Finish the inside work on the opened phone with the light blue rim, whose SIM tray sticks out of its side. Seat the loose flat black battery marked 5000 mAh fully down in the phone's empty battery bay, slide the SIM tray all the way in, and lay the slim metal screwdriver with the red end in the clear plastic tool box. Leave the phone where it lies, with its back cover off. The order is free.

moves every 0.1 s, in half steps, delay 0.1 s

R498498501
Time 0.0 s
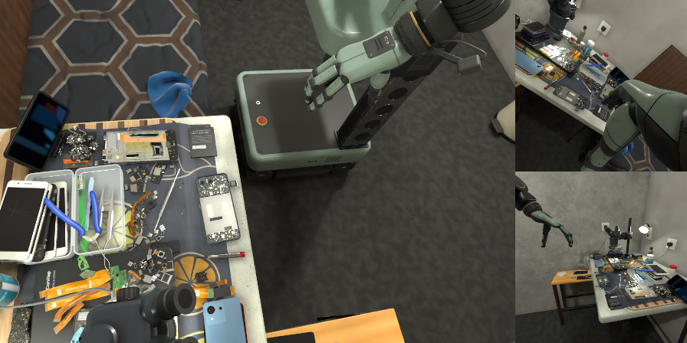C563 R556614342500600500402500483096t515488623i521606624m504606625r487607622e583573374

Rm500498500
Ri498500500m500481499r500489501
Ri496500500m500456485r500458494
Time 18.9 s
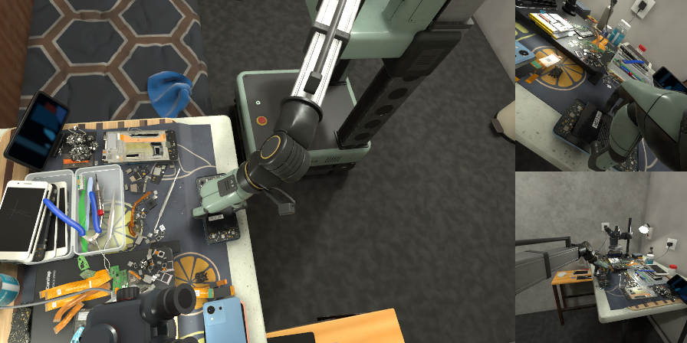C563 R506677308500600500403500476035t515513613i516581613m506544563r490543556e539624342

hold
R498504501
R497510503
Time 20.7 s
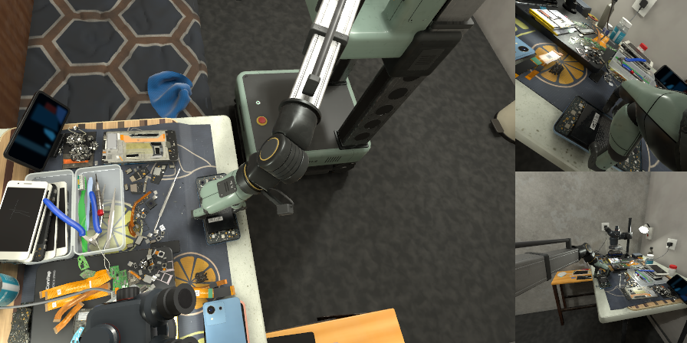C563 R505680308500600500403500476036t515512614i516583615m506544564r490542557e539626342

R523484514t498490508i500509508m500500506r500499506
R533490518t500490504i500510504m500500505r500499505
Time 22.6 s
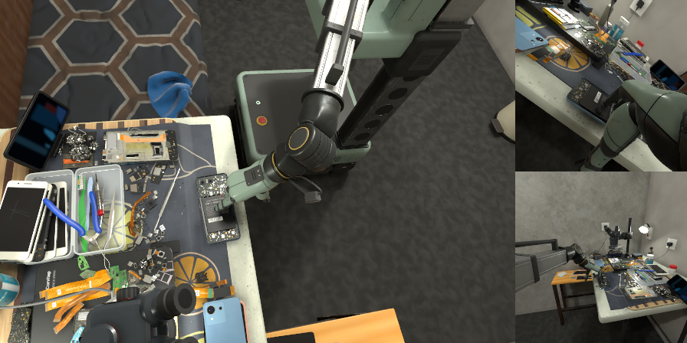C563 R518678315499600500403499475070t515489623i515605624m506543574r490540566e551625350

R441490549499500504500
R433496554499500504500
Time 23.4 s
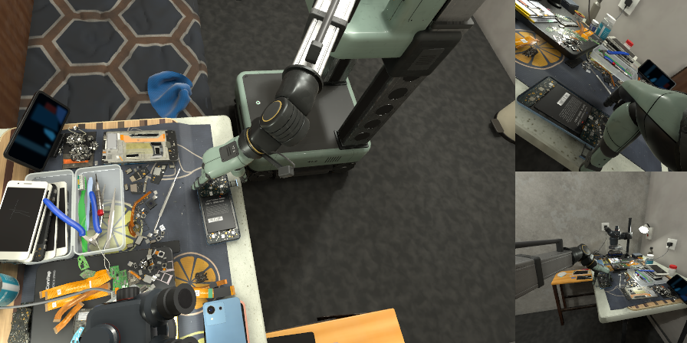C563 R504676326497600499403496475070t515489623i515604624m506543574r490540566e541624360

R498498501
hold
R498502501
R498508501
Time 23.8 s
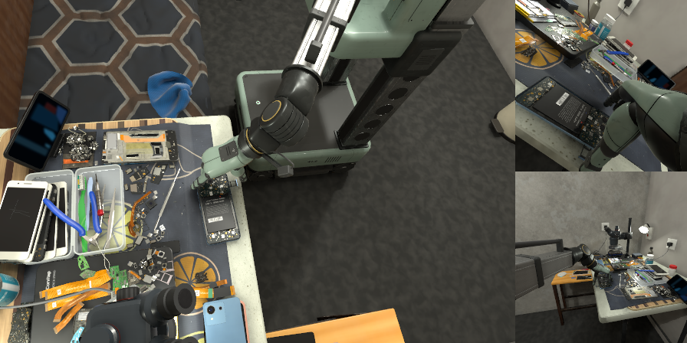C563 R504676326496600499403496475070t515489623i515604624m506543574r490540566e541624360

R498516501
R498518501
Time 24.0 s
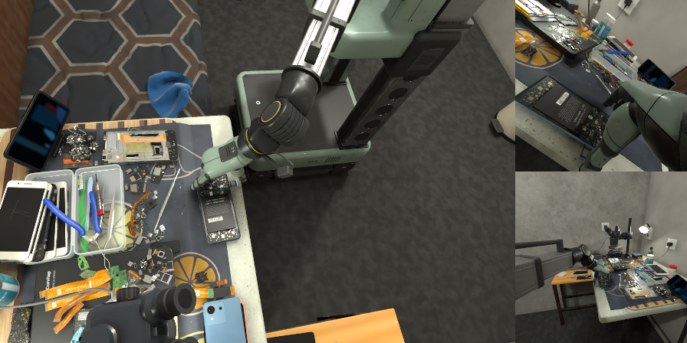C563 R504677326496600499403496475070t515489623i515604624m506543574r490540566e541625360

R498514501
R498508501
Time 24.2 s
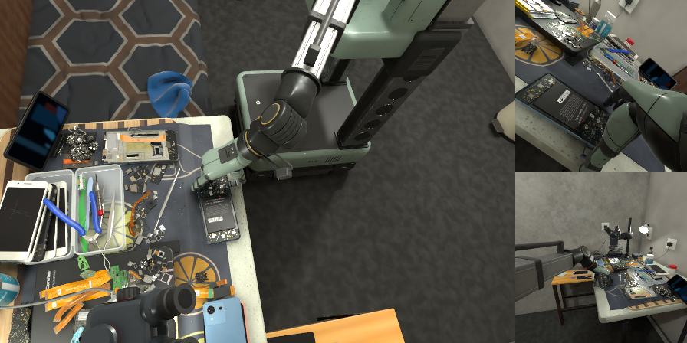C563 R504679326496600499403496475070t515489623i515604624m506543574r490540566e541626360

R496502501t500504501
R494500501t500508502i500495501m500500499
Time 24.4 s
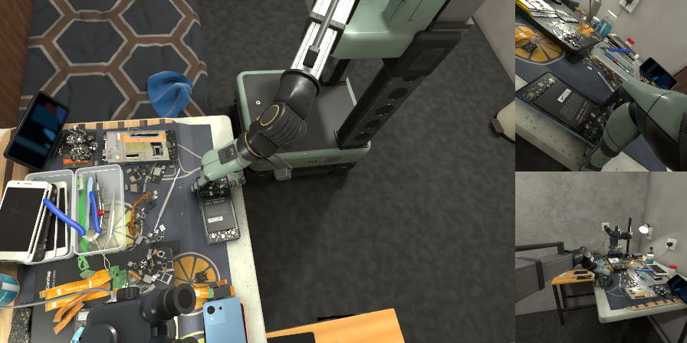C563 R504680326496600499403496475070t515489623i515604624m506543574r490540566e541627360

R492498500t500504501i500499500m499500500
R492498500t500502500i500497501
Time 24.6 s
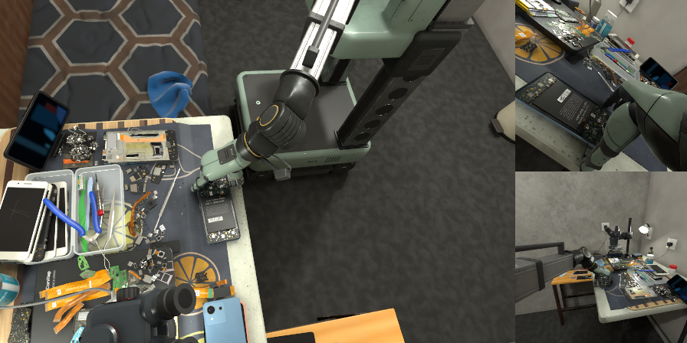C563 R504680326496600499403496475066t515492624i515603625m506543574r490540566e540627360

Rm500500501
hold
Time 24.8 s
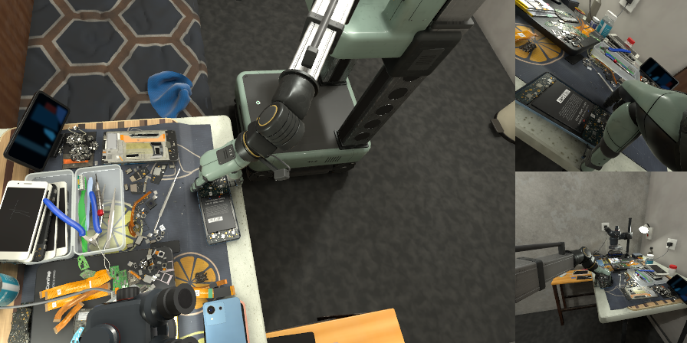C563 R503680326496600499403496475065t515492624i515602625m506543574r490540566e540627360

Ri500498500
R496498501t500504501i499500500
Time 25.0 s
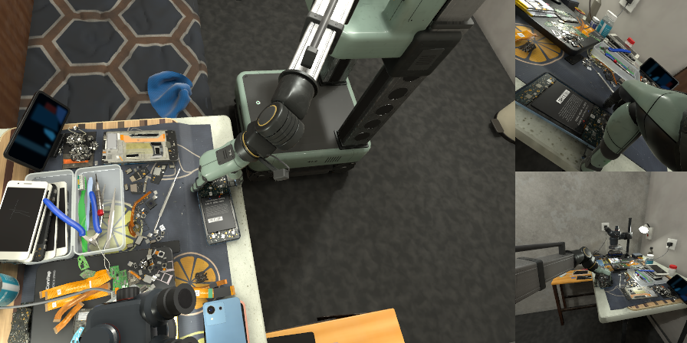C563 R503680326496600499403496475065t515492624i515600625m506543574r490540566e540627360

Rt500509502i500496501m500500498r500500499
Rt500510502i500495501m500500497r500500497
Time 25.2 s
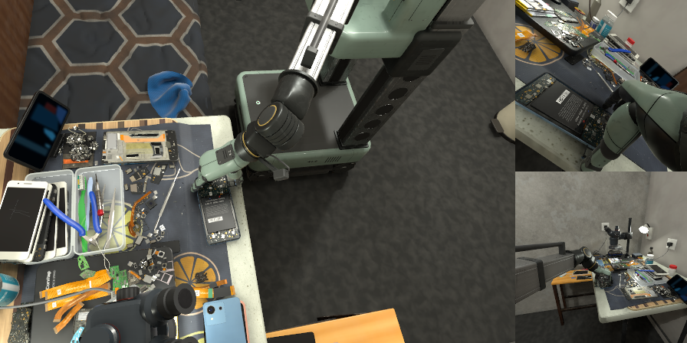C563 R503680326496600499403496475063t515493624i515600625m506543574r490540566e539627360

Rt500509501i500494501m500500497
Ri500496501m500500497r500500497
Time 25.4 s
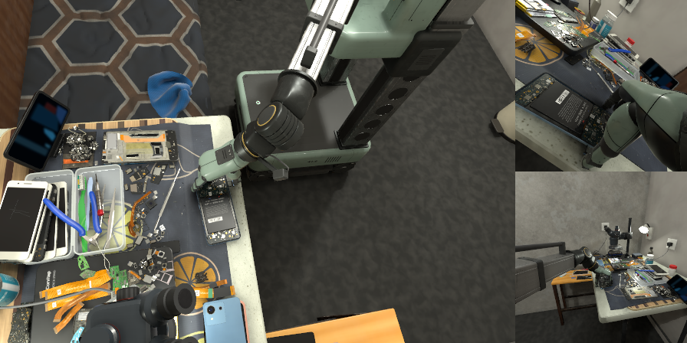C563 R503680326496600499403496475057t515499625i515597626m506544572r490541564e539627360

Ri500495501m500500497r500500497
Ri500494501m500500497r500501498
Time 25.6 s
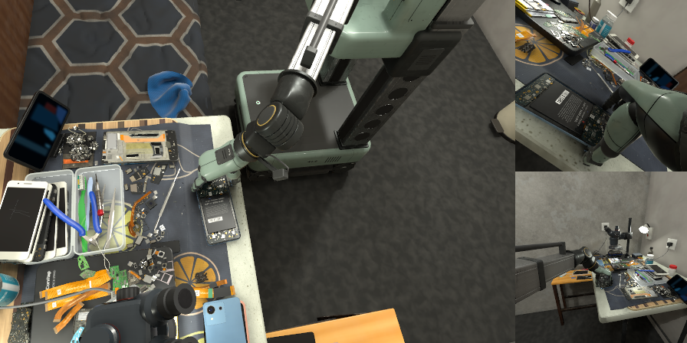C563 R502680326496600499403496475053t515502625i515596626m506544571r490541562e539627360

R498498501m500500497r500501498
R496498501t500503500
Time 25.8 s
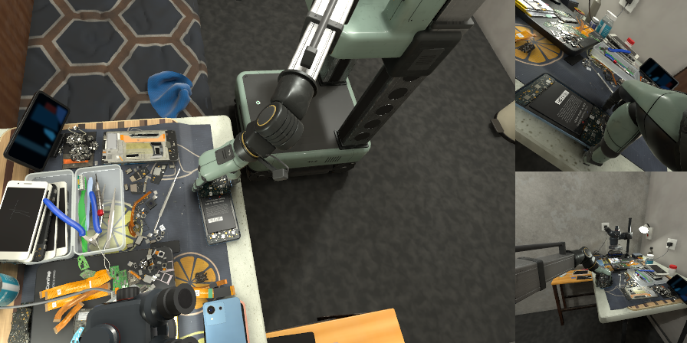C563 R502680326496600499403496475052t515502625i515594627m506544569r490541560e539627360

hold
Rt499504500
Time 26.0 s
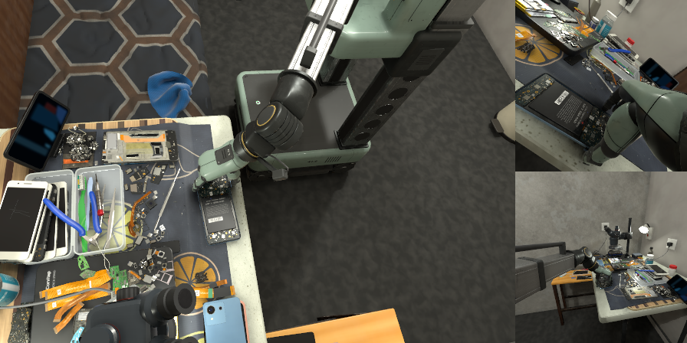C563 R502680326496600499403496475051t515502625i515593627m506544567r490542560e539627360

R496500501
hold
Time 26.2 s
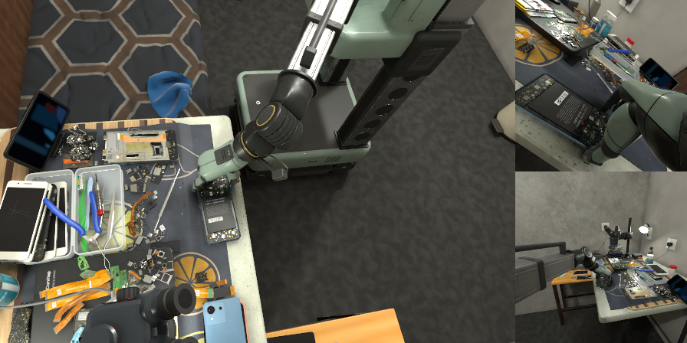C563 R502679326496600499403496475050t515504625i515593627m506544567r490542560e539627360

R496500501i501497500
R496500501
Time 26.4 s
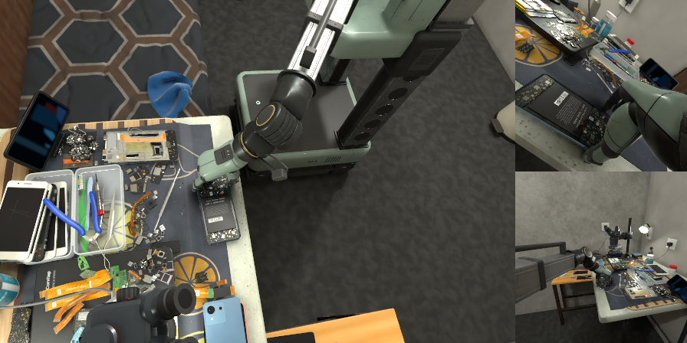C563 R502679326496600499403496475049t515504625i515592627m506544567r490542560e539627360

Rt500503500
R496500499t500504500
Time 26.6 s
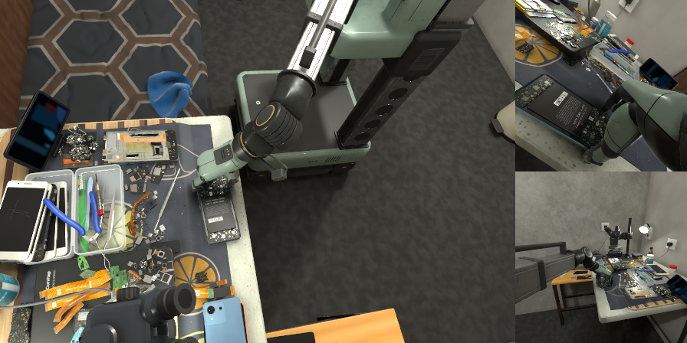C563 R502679326496600499403496475049t515504625i515591627m506544567r490542560e539627360

R496500499
Ri500497500
Rt500505500
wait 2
